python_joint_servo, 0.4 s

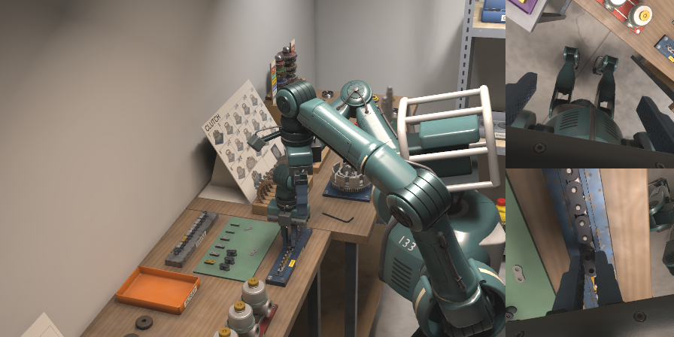R joints -22 123 10 126 -73 61 -27, 345 -331 55, 0 0 -100, -93 37 0, 14. L joints 160 10 -119 69 -24 108 -129, 348 53 441, 0 0 -100, 0 -100 0, 110. Torso joints 360. Base. Camera 448 1205 1140, -1 -88 -48, -100 4 -6
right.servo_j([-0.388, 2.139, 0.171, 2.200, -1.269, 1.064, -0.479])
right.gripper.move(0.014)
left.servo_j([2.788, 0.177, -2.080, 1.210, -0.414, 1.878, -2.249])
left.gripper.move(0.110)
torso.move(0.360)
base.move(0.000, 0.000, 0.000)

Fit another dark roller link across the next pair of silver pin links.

right.servo_j([-0.400, 2.140, 0.170, 2.201, -1.279, 1.055, -0.474])
right.gripper.move(0.000)
